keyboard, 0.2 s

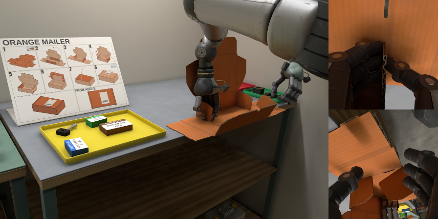R 494 300 1077, -38 90 -22, 33 -9 -94, 57, tips 0 -38 145, 23 37 146, 0 36 147, -23 37 147. L 169 350 939, 8 99 -9, -79 1 -62, 0, tips 0 9 141, 23 -9 145, 0 -7 144, -23 -6 141. Base. Camera 367, 2 33 94, 100 -5 0

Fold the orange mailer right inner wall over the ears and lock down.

R> d9 k7 e17 l1 x3 thumb 0 3 0 index 0 -1 0 middle 0 -1 0 ring 0 -1 0
